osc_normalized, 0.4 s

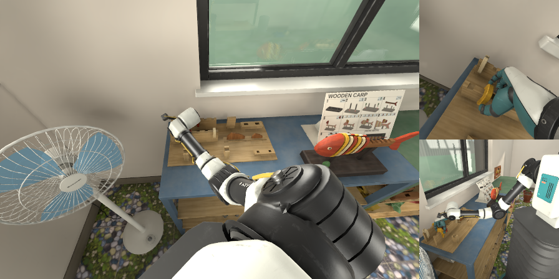R 595 -365 95, 14 17 -97, 78 -63 0, 37, tips 15 12 124, 15 84 126, 6 44 74, -10 40 66, -21 39 59. Base. Head -43 49. Camera 50 -57 740, 48 -45 -76, -68 -73 0

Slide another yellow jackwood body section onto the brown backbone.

[0.002, 0.005, -0.059, 0.000, 0.000, 0.000, 0.40, 0.000, 0.016, 0.000, 0.001, -0.037, 0.000, 0.000, 0.000, 0.000, 0.000, 0.000, 0.000, 0.000, 0.000, 0.000, 0.000, 0.000, 0.000, 0.000, 0.000]
